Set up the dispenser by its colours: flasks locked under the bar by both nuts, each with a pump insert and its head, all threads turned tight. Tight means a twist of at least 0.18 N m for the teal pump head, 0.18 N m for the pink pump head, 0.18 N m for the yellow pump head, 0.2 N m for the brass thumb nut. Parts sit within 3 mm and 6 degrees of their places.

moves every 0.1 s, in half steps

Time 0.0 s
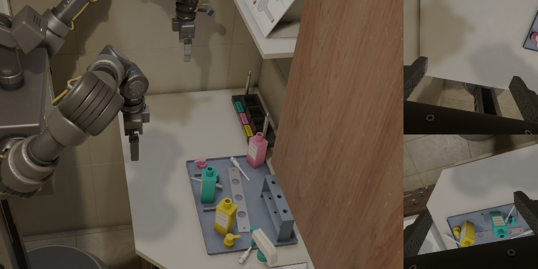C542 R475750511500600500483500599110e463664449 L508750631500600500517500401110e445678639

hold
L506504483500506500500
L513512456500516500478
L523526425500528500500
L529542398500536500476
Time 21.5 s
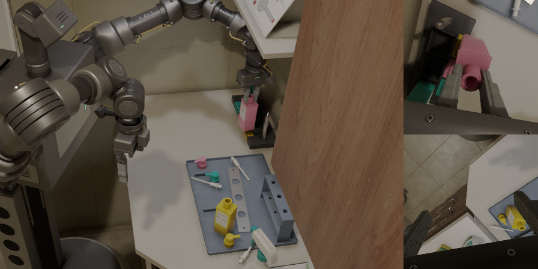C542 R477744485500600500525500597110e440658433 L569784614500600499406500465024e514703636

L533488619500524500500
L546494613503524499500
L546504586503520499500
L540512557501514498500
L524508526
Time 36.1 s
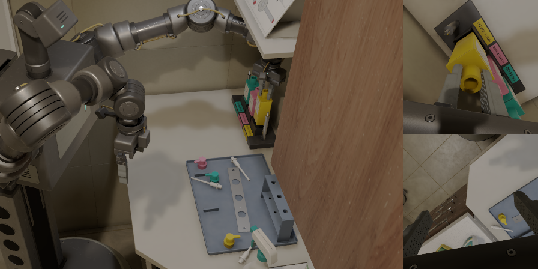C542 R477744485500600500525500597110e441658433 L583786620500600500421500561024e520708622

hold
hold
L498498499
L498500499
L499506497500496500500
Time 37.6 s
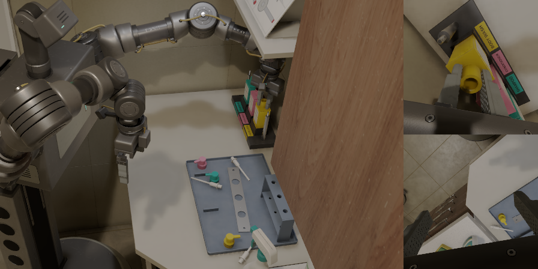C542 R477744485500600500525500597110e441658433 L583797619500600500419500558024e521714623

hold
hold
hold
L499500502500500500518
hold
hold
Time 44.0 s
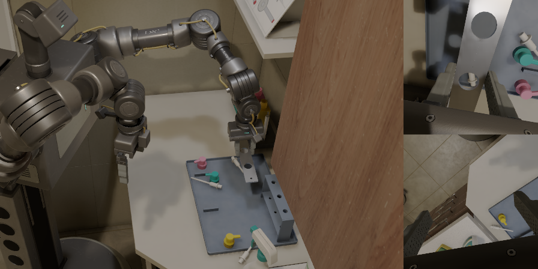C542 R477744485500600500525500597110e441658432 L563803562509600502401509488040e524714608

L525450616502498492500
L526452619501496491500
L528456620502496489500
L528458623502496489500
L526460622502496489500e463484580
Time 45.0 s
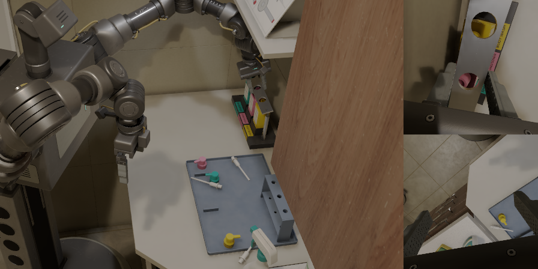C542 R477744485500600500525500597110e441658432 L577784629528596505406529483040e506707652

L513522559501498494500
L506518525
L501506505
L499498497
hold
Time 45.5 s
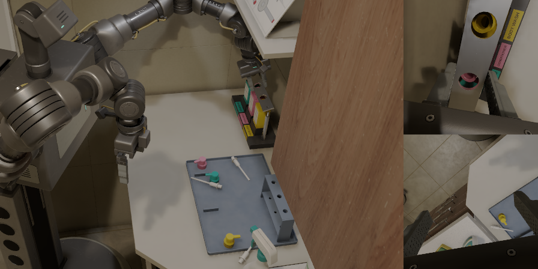C542 R477744484500600500525500597110e441658433 L579788634530595506406530482040e504710656

L500500500
L501504498
L502508497
L502510497
L501508498
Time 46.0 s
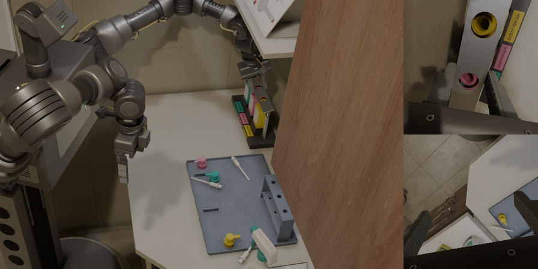C542 R477744485500600500525500597110e441658433 L579789634530595506406530482040e504710655

hold
L500500500
L502500501
L504500500
L504500500
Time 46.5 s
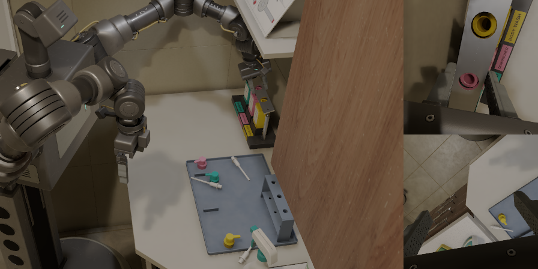C542 R477744485500600500525500597110e441658433 L580790634530595505406530482040e505711655

hold
L502500501500500504500
L500502500499500509500
L500502500498500515500
L500502500496500521500
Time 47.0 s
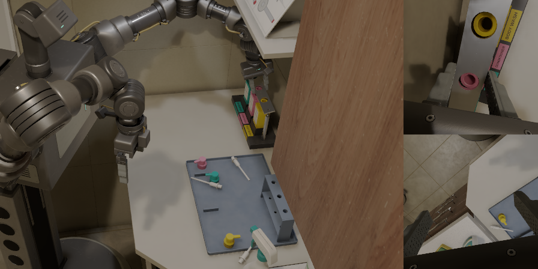C542 R477744485500600500525500597110e441658433 L580791634522598504404522482040e508711651

L500502500497500524500
L500502500496498526500
L498502499497498524500
L497500498496500521500
hold
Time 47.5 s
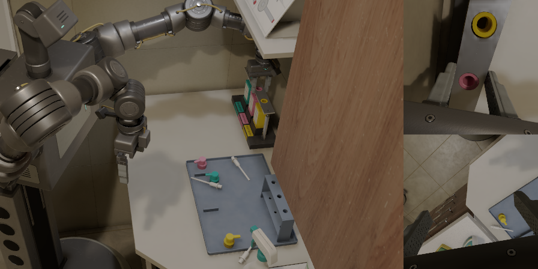C542 R477744485500600500525500597110e441658433 L580792634502600500402502481040e518713634

L498498499500500504500
hold
hold
hold
hold
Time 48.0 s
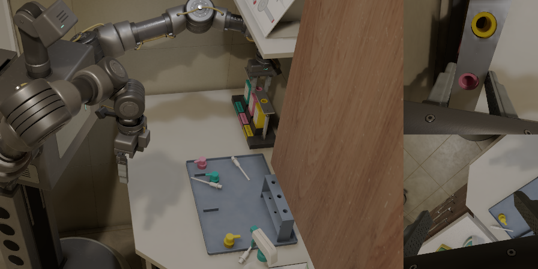C542 R477744485500600500525500597110e441658433 L580792634500600500402500481040e519714631

hold
L500500500
L499510502
L499520502
L500524500
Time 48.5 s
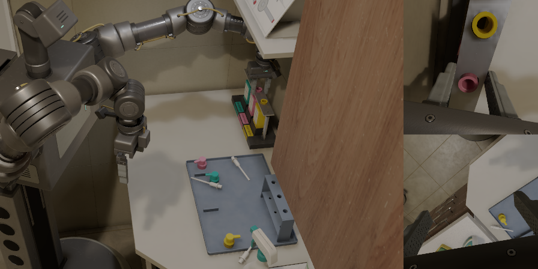C542 R477744485500600500525500597110e441658433 L580794634500600500402500481040e519715631

L500524500
L498514499
hold
hold
hold
R506492494501524498500 L500500500500500500515
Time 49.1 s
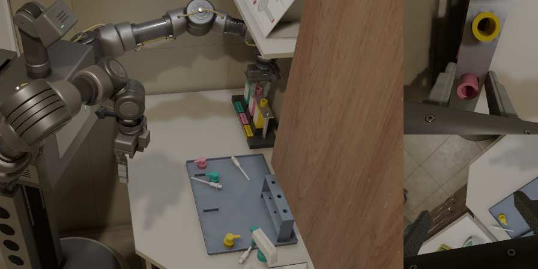C542 R477744485500600500525500597110e441658433 L580797634500600500402500481040e519717632

R513488487502552497500
R520496479501580494500
R525512475503598495500e506510487
R527524474505606496500e510516483
R527530474506608494500e514520481 L499496497
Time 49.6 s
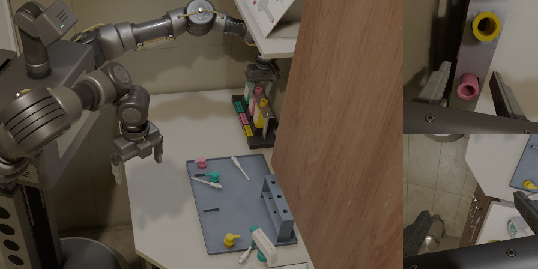C542 R483745480504600501583496555110e441660429 L580797634500600500402500481055e519717632

R526534473507608493500e515524479 L501472487
R526534473509606494500e516524477 L501446468500498500500
R527536472510608495500e518526478 L501440430500494500500
R525538471510608495500e518528478 L496448395500490500500e501456461
R527540472513608494500e516530477 L483466377500488500500e498456468
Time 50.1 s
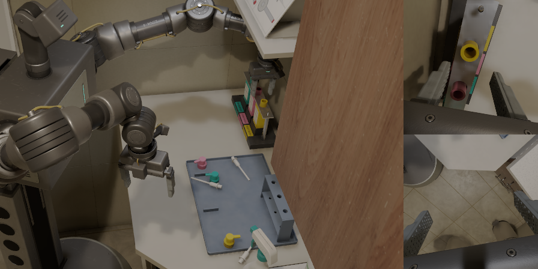C542 R490755473511599501591491460110e446667423 L580786621500600500403500477055e519709626

R528540473513608494500e516530477 L467484377500488500500e493462484
R527540474516608493500e516532477 L439504393500486500500e487474513
R525540478516606493500e516534477 L413518412500486500500e482480533
R524540477518606494500e515534479 L391524436499488502500e478492552
R525542475519608495500e515536479 L378520451497490501500e479500557
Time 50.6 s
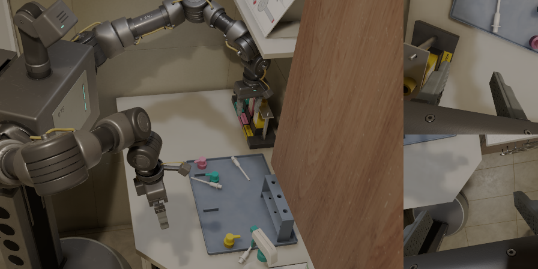C542 R496765466517599502526497403110e451676417 L565786596500600501406501467055e515702630

R527546474522608495500e516538477 L372508464497490501500e474492554
R527546474522606495500e515540479 L372494468499490502500e472474539
R527546472524606496500e514542478 L371480466499490502500e474468524
R527546472524604496500e512542477 L376468462499488502500e479468511
R526548473526606495500e512544477 L387456447499488502500e488462488
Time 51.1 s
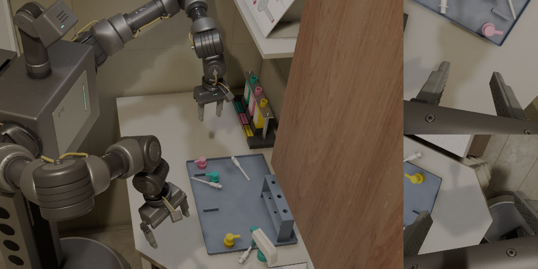C542 R504778459523597502428519434110e455687411 L529784584501600500410501457055e509696639

R526548473526604495500e509544477 L401454432499490502500e497456458
R528550473528604496500e509546477 L424462409501490503500e509456424
R527552472531604495500e508548479 L449476387500488504500e519466397
R527554472533604496500e506552478 L475494372498490503500e526482377
R526556473533602496500e506554478 L493510374499492502500
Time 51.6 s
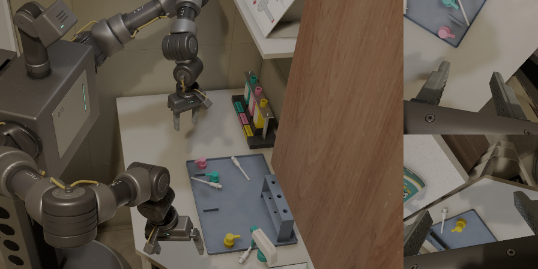C542 R511790452529596503406528518110e457700405 L512776563500600501414501448055e512686617

R527558474534602495500e504556479 L503518396499492502500
R526558476535600496500e501558479 L506520424
R525562478537598497500e502562482 L505512461
R524564480534592498500 L502504489498498499500
R518560483527570498500
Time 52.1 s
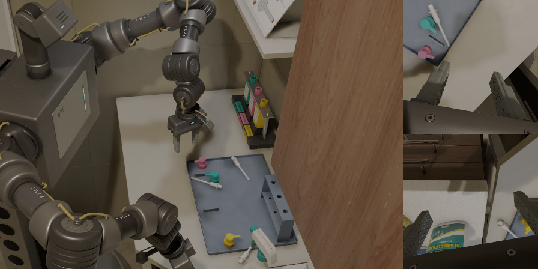C542 R519808445536593504469508595110e458716401 L512780542500600500417500444055e515688600

R512550488517546499500
R506528494508522498500
R501508498
R497500501500500500500
R499500502500500500500
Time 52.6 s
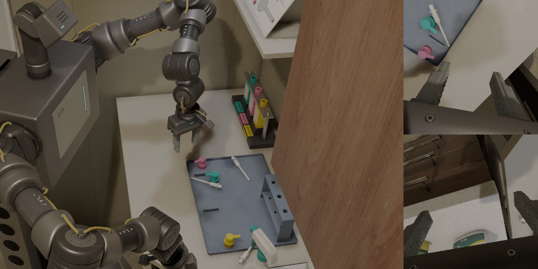C542 R520815443537593504490500599110e458722400 L512780542500600500417500444055e515688600

hold
hold
hold
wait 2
B500500504
B500500517
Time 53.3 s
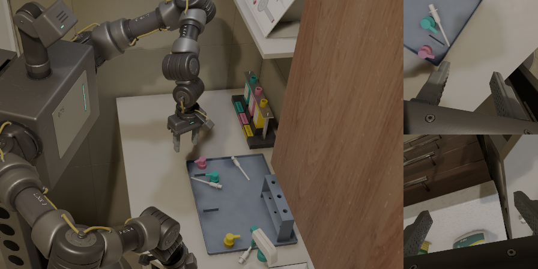C542 R521815444537593504490500599110e459722400 L512780543500600500417500444055e515688601

B500500534
R501498505 L501500505 B500500550
L502500508 B500500561
R501498505 B500500566
B500500565
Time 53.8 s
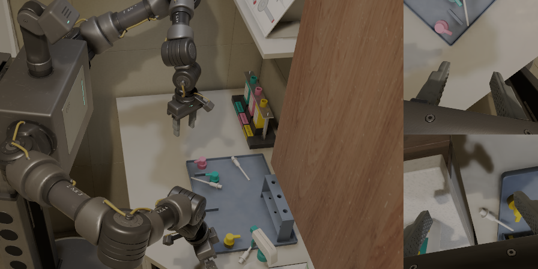C542 R535815465536593510474500596110e484722414 L510780561500600500427500431055e502688622

B500500558
B500500547
B500500532
R499500497 B500500515
R499500495 L500500496
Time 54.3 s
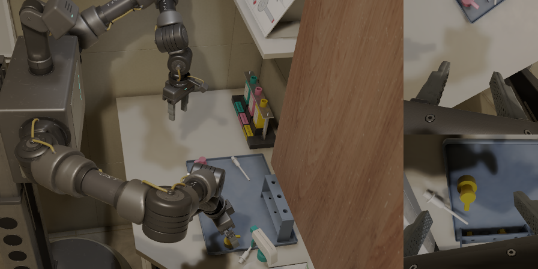C542 R546815491534593516457500590110e502722428 L505780581500600500441500420055e488688636

hold
hold
hold
hold
R505510503492498516473
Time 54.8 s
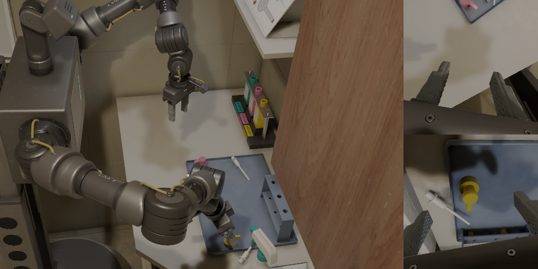C542 R546815489534593516457500590110e502722427 L505780580500600500440500420055e488688636

R510520504485498533460
R515522507480498540460
R515518507480498540460
R509522505484498530460
R503526502491500515470
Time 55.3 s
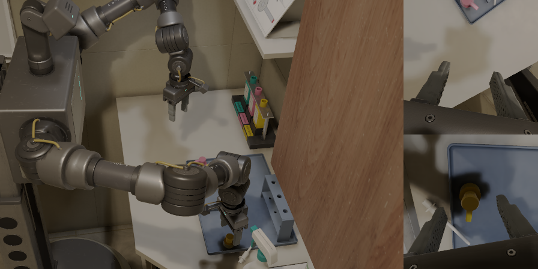C542 R549820491505600503456500590067e511723448 L505780580500600500440500420055e488688636

R500528500496500507500
R499524497499500502460
R501514498500500500460
R500504500500500500470
hold
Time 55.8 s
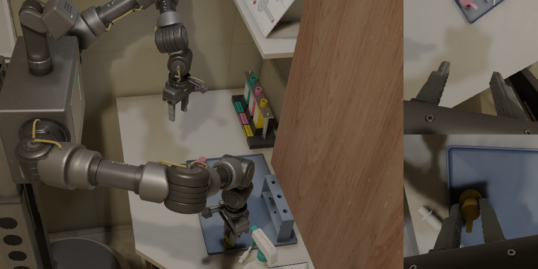C542 R549825490500600500455500590024e513726451 L505780580500600500440500420055e488688636

hold
hold
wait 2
R498478508500492500500e500480504
R494456522500478500500e498458511
R485452552500448500500
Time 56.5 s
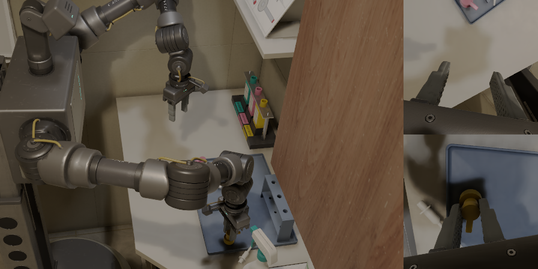C542 R549823492500600500451500587023e512722452 L505780580500600500440500420055e488688636

R474464578500420500500
R469476596500404500500
R468488598500398500500e509474578
R467496600500396500500e506476586
R467500597500398500500e502482588
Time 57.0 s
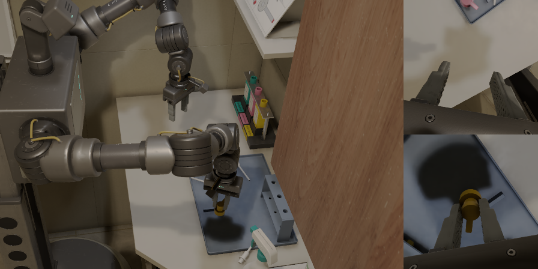C542 R541816516500600500402500517023e514714470 L505780580500600500440500420055e488688636

R467510592500402500500e500492589
R471518586502412501500
R480528563502434501500
R488536535500462500500e505538526
R494532513501484498500
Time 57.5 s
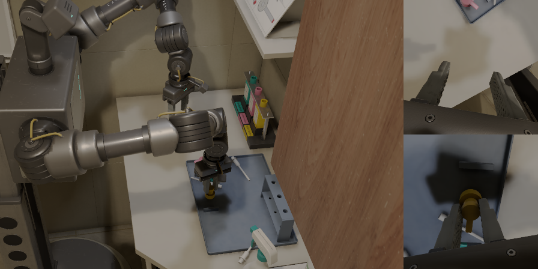C542 R534821535500600499413499451023e515717488 L505780581500600500440500420055e488688636

R499524502
R501516498
R500512500500500500521
R499506502
hold
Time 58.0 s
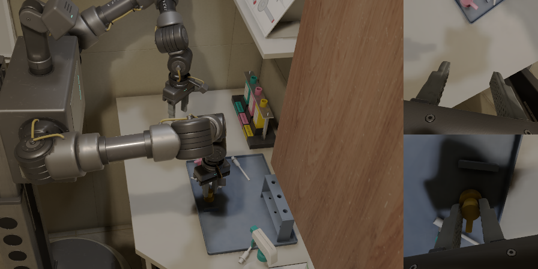C542 R534825536500600500414500450026e515721488 L505780580500600500440500420055e488688636

hold
hold
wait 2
R500500500
hold
hold
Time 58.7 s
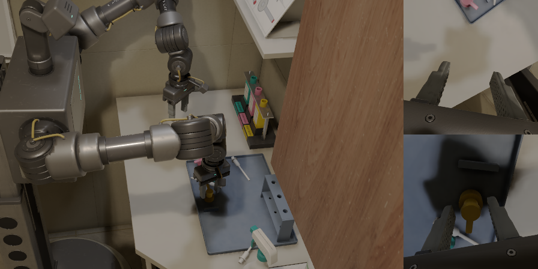C542 R534826536500600500414500450044e515721488 L505780580500600500440500420055e488688636

R500472496
R503444488500506500496
R514440454502526497500
R525454421505544491491e496466411
R533468396508554491500e492476390
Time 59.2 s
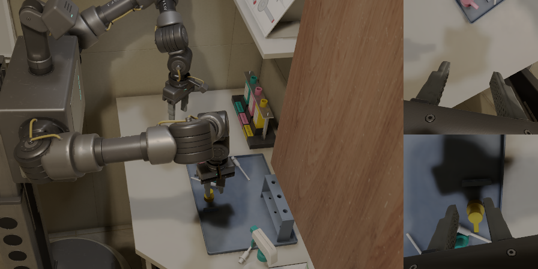C542 R537815527503600501406504465034e514713477 L505780581500600500440500420055e488688636

R534478390508558491494
R536486388510560492500
R534492390510562492496
R533498389511562493500e471510393
R533504392513558494500e467514400
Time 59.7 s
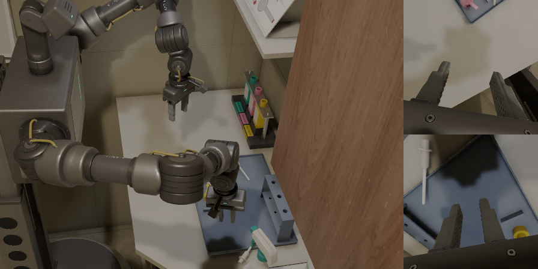C542 R547811494514599507404512526024e509713447 L505780580500600500440500420055e488688636

R534514390514558492500e464524405
R532528398513554494500e466532418
R525538421512542496500
R514542454507524497500
R505528480501510498500
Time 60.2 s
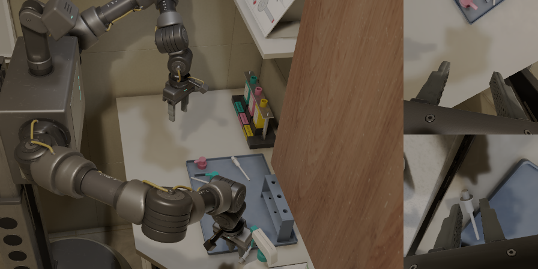C542 R553820474521597510421511560024e502721428 L505780580500600500440500420055e488688636

R502510497500504500500
hold
hold
R508516498501498498500
R518536497e504538500
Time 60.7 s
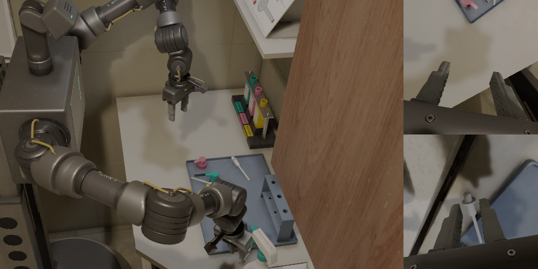C542 R555823474522597510421511560024e502723428 L505780580500600500440500420055e488688636

R516544496500498500500e507544504
R510540499
R504530500
R500522500
R500510500
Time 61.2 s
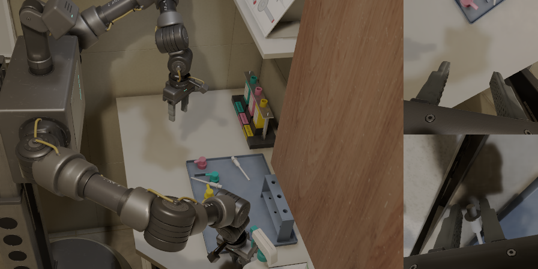C542 R557831473522597510421511560024e504731429 L505780580500600500440500420055e489688636

R500504500
hold
R500500500500500500494
hold
R497500501500500500494
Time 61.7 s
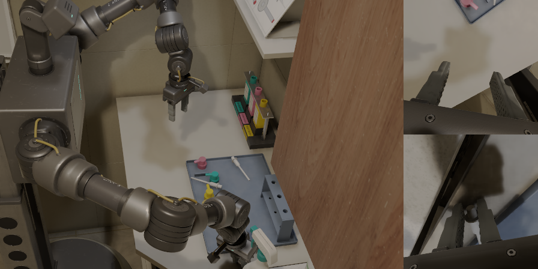C542 R557831473522597510421511560014e504732430 L505780580500600500440500420055e489688636

hold
R500500500500500500495
hold
R500498500500500500496
hold
